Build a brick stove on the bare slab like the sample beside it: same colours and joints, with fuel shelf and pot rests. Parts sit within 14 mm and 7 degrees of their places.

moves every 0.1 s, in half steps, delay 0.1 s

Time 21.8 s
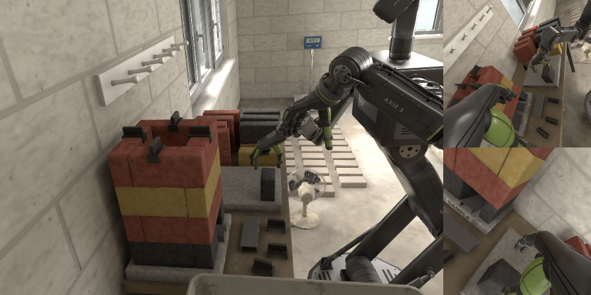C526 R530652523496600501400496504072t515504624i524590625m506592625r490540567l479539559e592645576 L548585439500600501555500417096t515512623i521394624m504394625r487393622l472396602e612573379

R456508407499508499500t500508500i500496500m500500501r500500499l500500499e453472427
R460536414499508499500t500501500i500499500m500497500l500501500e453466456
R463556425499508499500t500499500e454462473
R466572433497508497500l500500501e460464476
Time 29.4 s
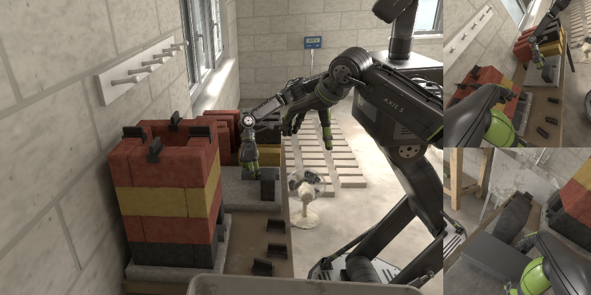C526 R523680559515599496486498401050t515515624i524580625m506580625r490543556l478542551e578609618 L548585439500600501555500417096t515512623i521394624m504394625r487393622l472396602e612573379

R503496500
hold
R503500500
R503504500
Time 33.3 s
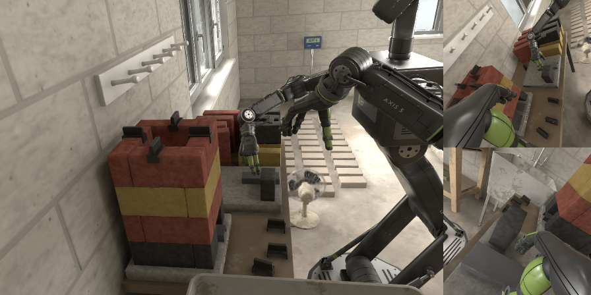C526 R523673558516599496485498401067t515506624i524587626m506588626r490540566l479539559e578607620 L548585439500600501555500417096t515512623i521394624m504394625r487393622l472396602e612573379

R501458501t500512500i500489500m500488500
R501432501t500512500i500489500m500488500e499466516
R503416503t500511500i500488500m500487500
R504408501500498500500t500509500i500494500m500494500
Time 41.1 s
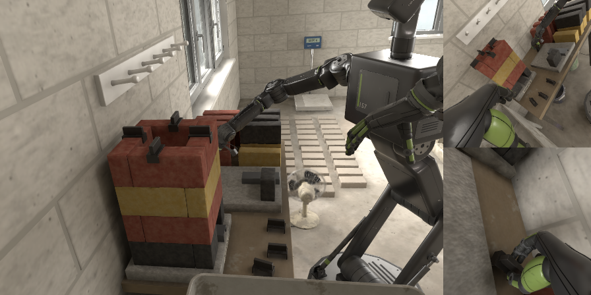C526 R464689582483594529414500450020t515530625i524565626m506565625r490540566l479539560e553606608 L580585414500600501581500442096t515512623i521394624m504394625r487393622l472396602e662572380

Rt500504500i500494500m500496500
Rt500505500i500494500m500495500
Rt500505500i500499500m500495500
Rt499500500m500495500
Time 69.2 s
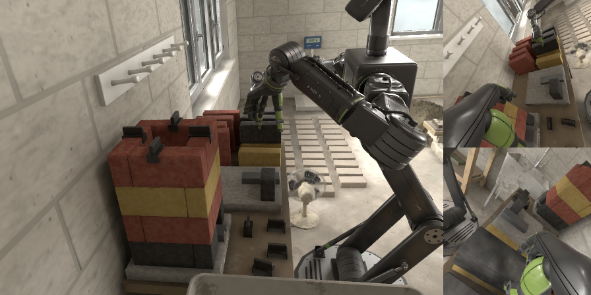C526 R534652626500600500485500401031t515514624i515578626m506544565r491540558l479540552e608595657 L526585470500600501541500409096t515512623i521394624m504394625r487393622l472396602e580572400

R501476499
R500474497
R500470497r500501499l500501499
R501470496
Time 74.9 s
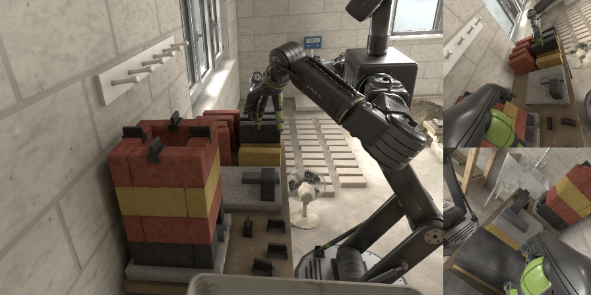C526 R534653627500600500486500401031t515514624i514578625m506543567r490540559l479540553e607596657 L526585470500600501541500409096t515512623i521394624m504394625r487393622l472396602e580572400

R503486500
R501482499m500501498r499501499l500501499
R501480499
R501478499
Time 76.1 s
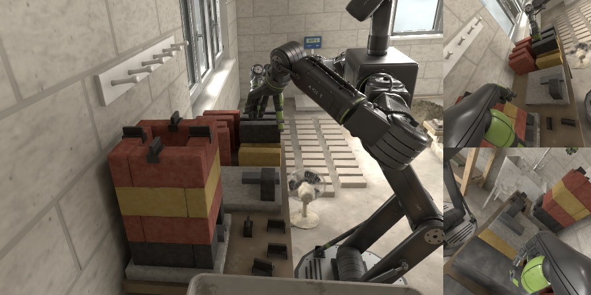C526 R534644627499600500486500401000t516539620i519550618m506545562r490542556l478542551e608593658 L527585470500600501541501409096t515512623i521394624m504394625r487393622l472396602e580572400

Rt499493504i497511506
Rt499496503i498507504m500499510
R503498500t500502501i500499501
Rt500488500i499512500
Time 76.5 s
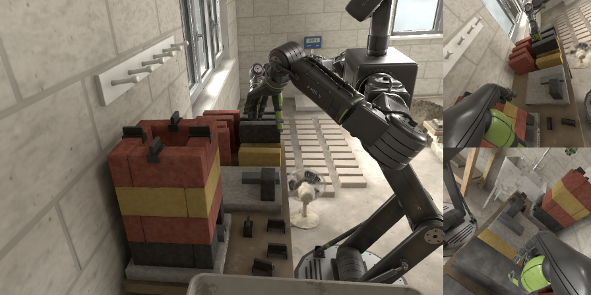C526 R534643627500600500486500401003t515533624i516560625m506544574r490540565l479539559e608593658 L526585470500600501541500409096t515512623i521394624m504394625r487393622l472396602e580572401

Rt500475500i499525500
Rt500472500i499527500
Ri500518500
hold
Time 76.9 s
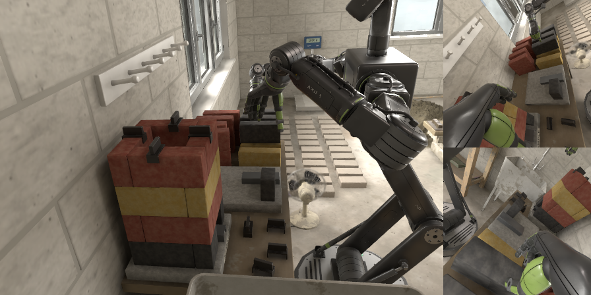C526 R534643627500600500486500401032t515514625i515580626m506543575r490540566l479539560e608593658 L526585470500600501541500409096t515512623i521394624m504394625r487393622l472396602e580572400

hold
hold
hold
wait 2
R504488501
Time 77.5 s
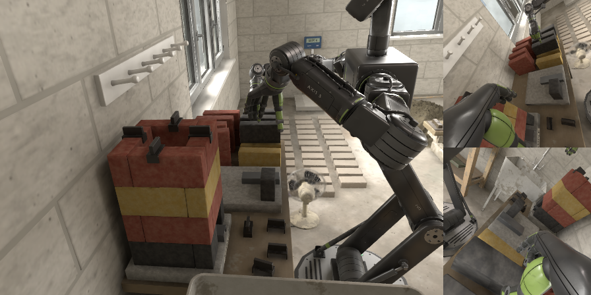C526 R534643627500600500486500401045t515505624i515587626m506543575r490540566l479539560e608593658 L526585470500600501541500409096t515512623i521394624m504394625r487393622l472396602e580572400

R506480503
R504484504
hold
hold
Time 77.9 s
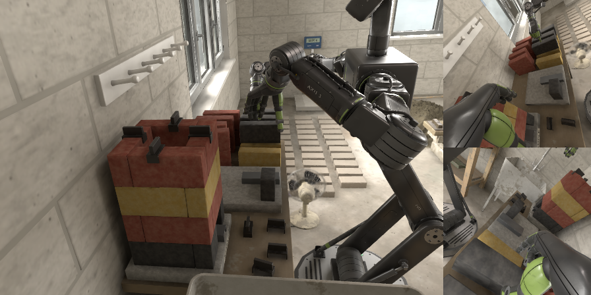C526 R534640627500600500486500401045t515505624i515587626m506543575r490540566l479539560e608592658 L526585470500600501541500409096t515512623i521394624m504394625r487393622l472396602e580572400

hold
R501512499
R500526500
R500540500
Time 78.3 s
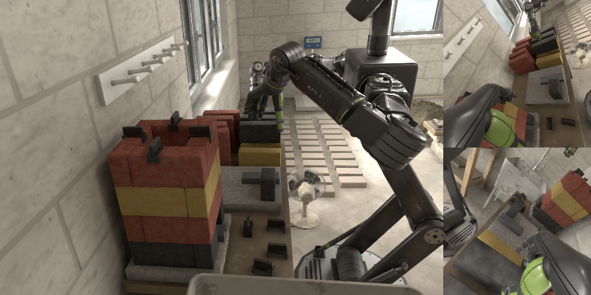C526 R534641628500600500486500401045t515505624i515587626m506543575r490540566l479539560e608592658 L526585470500600501541500409096t515512623i521394624m504394625r487393622l472396602e580572400

R500546500
R500540500
R501528499
R501514499
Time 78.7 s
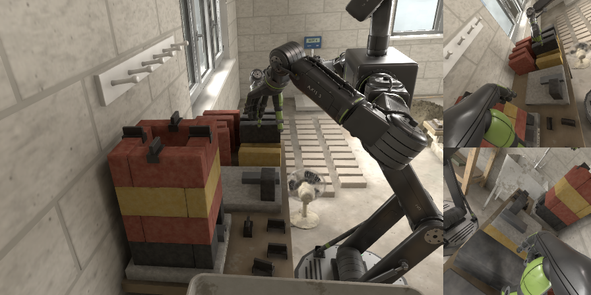C526 R534651628500600500486500401045t515505624i515587626m506543575r490540566l479539560e607596657 L526585470500600501541500409096t515512623i521394624m504394625r487393622l472396602e580572400

hold
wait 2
Rt500505500i500497500
hold
Rt500505500i500497500
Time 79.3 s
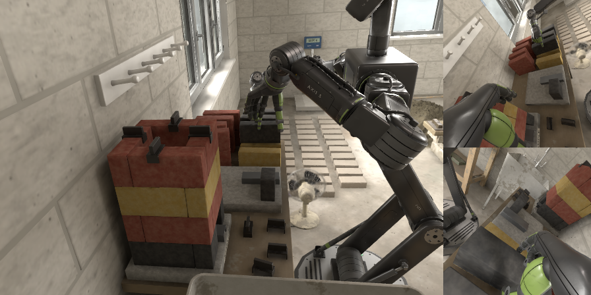C526 R534653628500600500486500401044t515506624i515587626m506543575r490540566l479539560e607597657 L526585470500600501541500409096t515512623i521394624m504394625r487393622l472396602e580572400

Rt500504500i500497500
Rt500504500i500496500
hold
Rt500504500i500496500
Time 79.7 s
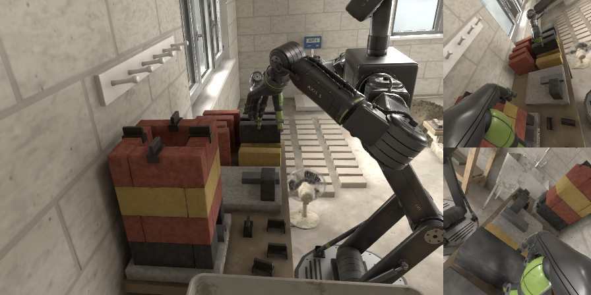C526 R534653628500600500486500401035t515512624i515582626m506543575r490540566l479539560e607597657 L526585470500600501541500409096t515512623i521394624m504394625r487393622l472396602e580572400

Rt500498500i500495500
Rt500499500i500500499
Rt501511499i501490499m500500498r500500499l500501499
Rt501523497i502479496m500500497r500500497l500500497
Rt502531493i503470493m500500497l501500497
Rm500500497r500500497l501500497
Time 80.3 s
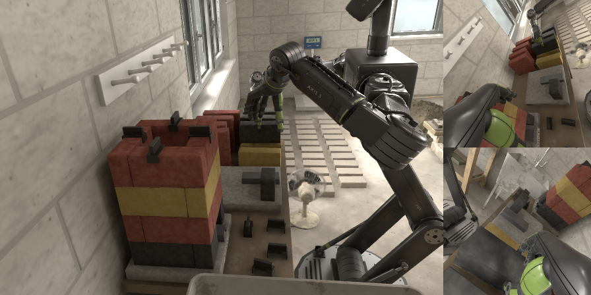C526 R534653628500600500486500401032t515514624i515578625m506543572r490540564l479539558e607597657 L526585470500600501541500409096t515512623i521394624m504394625r487393622l472396602e580572400

R503496500t502531493i503469492m500500497r500500497l501501497
Rm500500497
R501494499m500500497r500500497l500500498
R501492499m500500497r500500497l500500498
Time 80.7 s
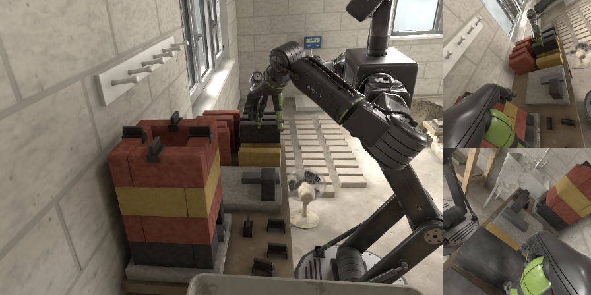C526 R534653628500600500486500401031t515515624i514578625m506543569r490540561l479540555e607597657 L526585470500600501541500409096t515512623i521394624m504394625r487393622l472396602e580572400

R500490500
R501488501m500500497r500501497l500501498
R501486499
R501484499501502501500
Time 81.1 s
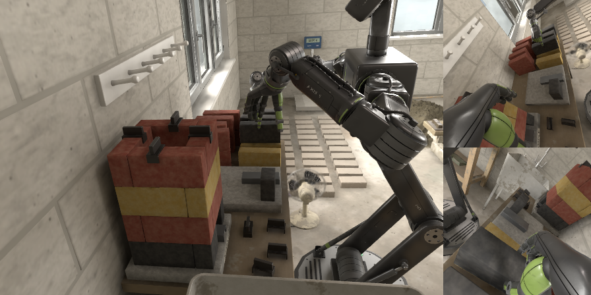C526 R534652628500600500486500401031t515514625i514578625m506544565r490541558l479540552e607596657 L526585470500600501541500409096t515512623i521394624m504394625r487393622l472396602e580572400

R501482499m500501498r500501499l500501499
R501480499
R501476499
R501472499t502532492m500501499r499501499
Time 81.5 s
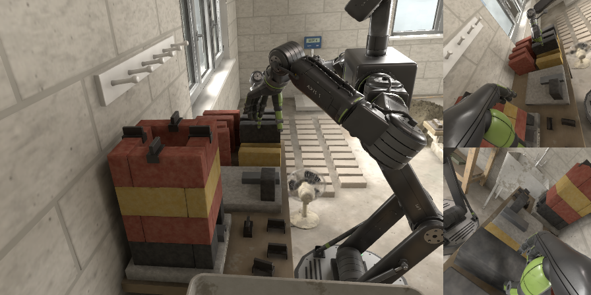C526 R534652628500600500485500401032t515514625i514578625m506544563r490542556l478541551e608596657 L526585471500600500541500409096t515512623i521394624m504394625r487393622l472396602e580572400

R503472497
R503470497500500500500
R503456497
R504466498t502527492i504476492r500501500
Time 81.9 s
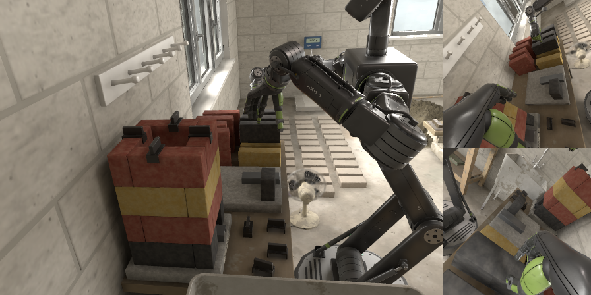C526 R534646628499600500485500401001t516535621i517556621m506545562r490542556l478541551e608595657 L526585470500600501541500409096t515512623i521394624m504394625r487393622l472396602e580572400

Rt501513496i501490497
R503496500t499489505i498512506m500498512r500498510l501498508
Rt499491505i498510506
Rt499493504i498507504
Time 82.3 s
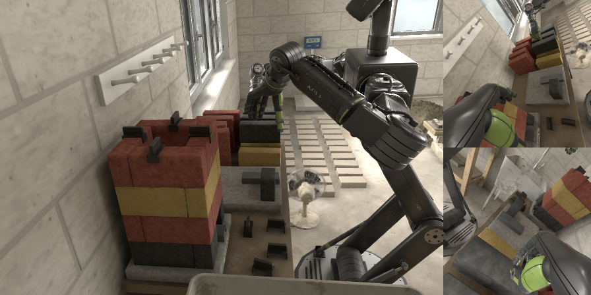C526 R534643628500600500485500401000t516538621i516556623m507543568r490541561l479540555e608594658 L526585470500600501541500409096t515512623i521394624m504394625r487393622l472396602e580572400

R503498500t500501502i500499501
Rt500486501i500513500l500500501
Rt500473500i499524500
Rt500473500i500526500
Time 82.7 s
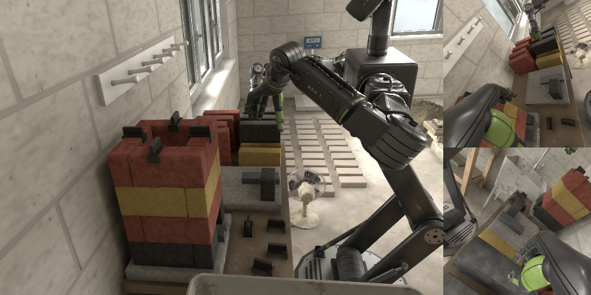C526 R534642628500600500485500401012t515528625i516566626m507543574r490541566l479539559e608593658 L526585470500600501541500409096t515512623i521394624m504394625r487393622l472396602e580572400

hold
Ri500507500
hold
hold
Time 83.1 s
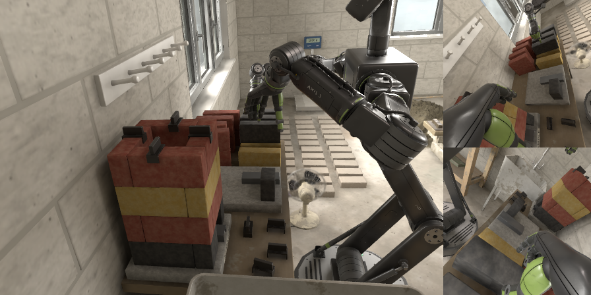C526 R534643628500600500485500401045t515506625i515588626m507543574r490541566l478539560e608593658 L526585470500600501541500409096t515512623i521394624m504394625r487393622l472396602e580572400

hold
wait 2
R504488501
R506480503
hold
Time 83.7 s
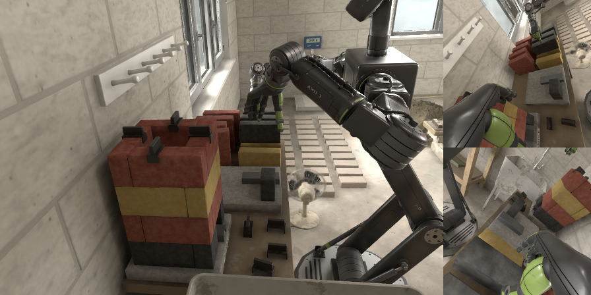C526 R534641628500600500485500401045t515505625i515588626m507543574r490541566l478539560e608593658 L526585470500600501541500409096t515512623i521394624m504394625r487393622l472396602e580572400

hold
R501498501
hold
R503500500
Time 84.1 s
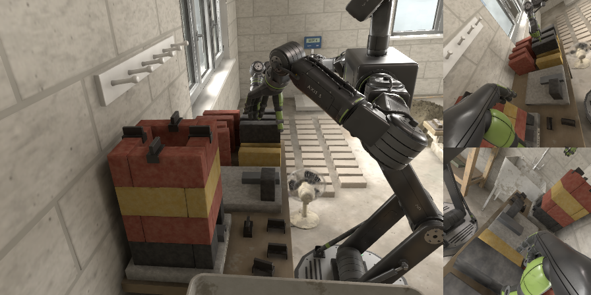C526 R534640628500600500485500401045t515505625i515588626m507543574r490541566l478539560e608593658 L526585470500600501541500409096t515512623i521394624m504394625r487393622l472396602e580572400

R501514499500502500500
R500530500
R500544500499502501500
R500552500499502501500
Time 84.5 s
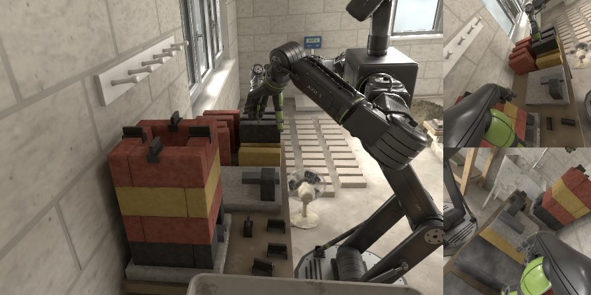C526 R534644628500600500484500401045t515505625i515588626m507543574r490541566l478539560e608594658 L526585470500600501541500409096t515512623i521394624m504394625r487393622l472396602e580572400

R500548500
R500536500
R501518499500500500500
hold
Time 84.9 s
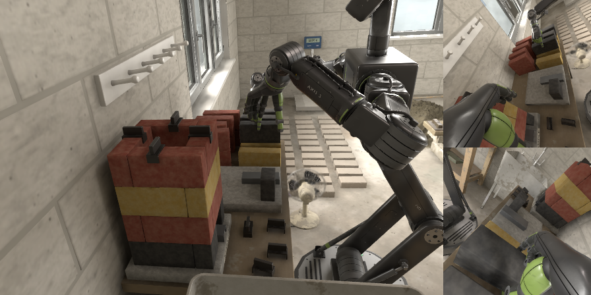C526 R534655628500600500483500401045t515505625i515588626m507543574r490541566l478539560e608598657 L526585470500600501541500409096t515512623i521394624m504394625r487393622l472396602e580572400

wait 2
Rt500503500i500497500
hold
Rt500503500
Rt500503500i500497500
Rt500503500i500497500
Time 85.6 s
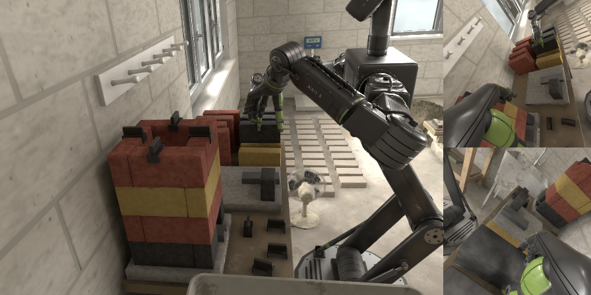C526 R534655628500600500483500401041t515509625i515585626m507543574r490541566l478539560e608598657 L526585470500600501541500409096t515512623i521394624m504394625r487393622l472396602e580572400

Ri500497500
Rt500503500i500496500
Rt500503500i500496500
Rt500503500i500496500
Rt500503500i500499500
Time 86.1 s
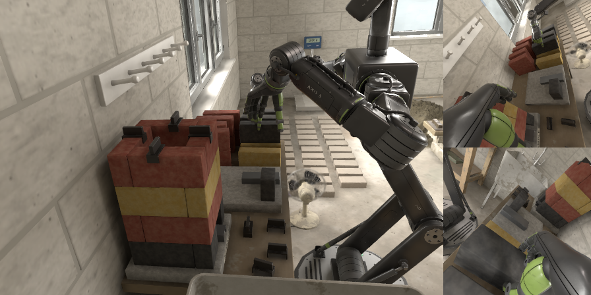C526 R534655628500600500483500401035t515512625i515580626m507543574r490541566l478539560e608598657 L526585470500600501541500409096t515512623i521394624m504394625r487393622l472396602e580572400

Rt500503499i500495499
Rt501515498i502484497m500500498r500500498l501500498
Rt502526495i503473494m500500497r500500497
Rt502530494i503471493m500500497l501500497
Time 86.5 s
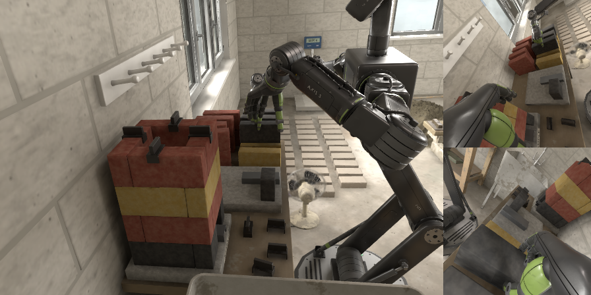C526 R534655628500600500483500401032t515513624i515578625m507543573r490541565l479539559e608598657 L526585470500600501541500409096t515512623i521394624m504394625r487393622l472396602e580572400

Rt502532492i503470492m500500497r500500497
Rm500500497r500500497l501500497
Rm500500497
Rm500500497r500500497l500500498
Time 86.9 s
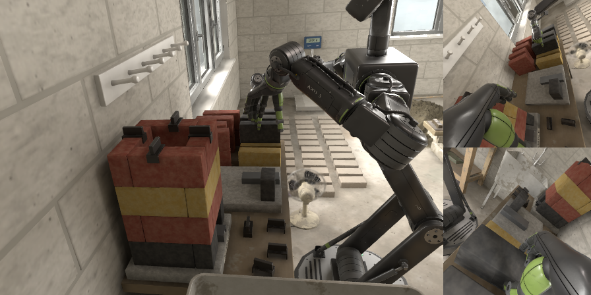C526 R534655628500600499483499401031t515514624i515578625m507543569r490540561l479539555e608598657 L526585470500600501541500409096t515512623i521394624m504394625r487393622l472396602e580572400

Rm500500497l500500498
hold
Rm500500497r500501497l500501498
hold
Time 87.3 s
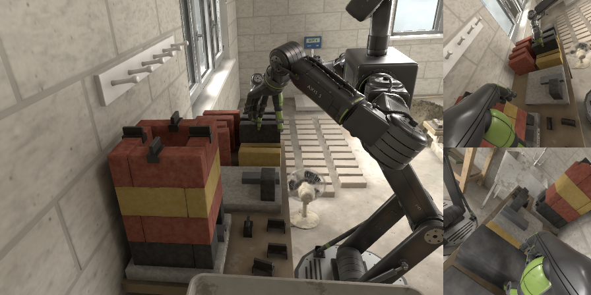C526 R534655628500600499483499401031t515514624i515578625m507543566r490540559l479539553e608598657 L526585470500600501541500409096t515512623i521394624m504394625r487393622l472396602e580572400

R503494500
R503492500t502531493m500501499r500501499l500501499
R501490499
R501488499
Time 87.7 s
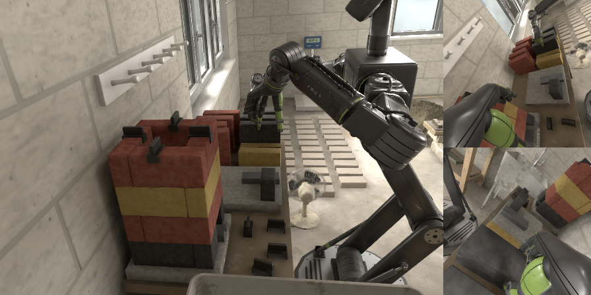C526 R534655628500600499483499401032t515514624i515577625m507544563r490542557l478541551e608598657 L526585470500600501541500409096t515512623i521394624m504394625r487393622l472396602e580572400

R501486499t502532492m500501499r500501499l500501499
hold
R500484500
R501482499
hold
R501484499
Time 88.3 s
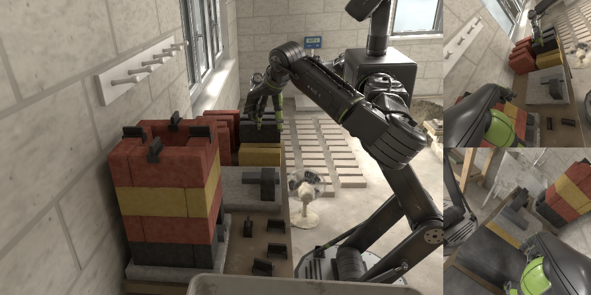C526 R534654628500600499483499401032t515514624i515578625m507545563r490542556l478542550e608598657 L526585471500600500541500409096t515512623i521394624m504394625r487393622l472396602e580572400

hold
hold
R501482499
hold
R503482497
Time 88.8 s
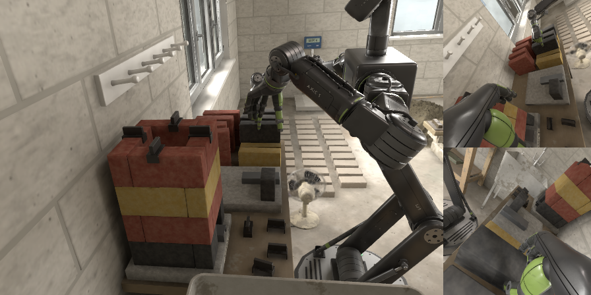C526 R534654629500600499483499401032t515514624i515578625m507545563r490542556l478542550e608598657 L526585471500600500541500409096t515512623i521394624m504394625r487393622l472396602e580572400

R503482497
hold
hold
hold
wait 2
